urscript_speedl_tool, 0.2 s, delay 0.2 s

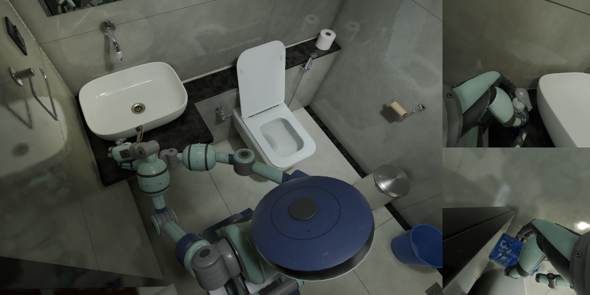R -373 1045 525, -80 13 59, -59 2 -81, 63, tips 15 9 124, 21 86 125, 4 87 125, -13 86 122. L -381 978 527, -29 75 59, 89 0 45, 43, tips 15 -18 125, 24 -75 126, 6 -77 126, -10 -40 65. Camera 1094, 5 87 48, 100 -6 0

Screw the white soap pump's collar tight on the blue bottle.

speedl(in_tool([0.000, 0.000, 0.000, 0.00, 0.00, 0.00]), a=5) # right
rq_move(127) # right
set_thumb([0.000, 0.000, 0.000]) # right
set_index([0.000, 0.000, 0.000]) # right
set_middle([0.000, 0.000, 0.000]) # right
set_ring([0.000, 0.000, 0.000]) # right
speedl(in_tool([0.000, 0.000, 0.000, 0.00, 0.00, 0.00]), a=5) # left
rq_move(148) # left
set_thumb([-0.001, -0.011, 0.002]) # left
set_index([0.000, 0.010, 0.000]) # left
set_middle([0.000, 0.000, 0.000]) # left
set_ring([0.000, 0.000, 0.000]) # left
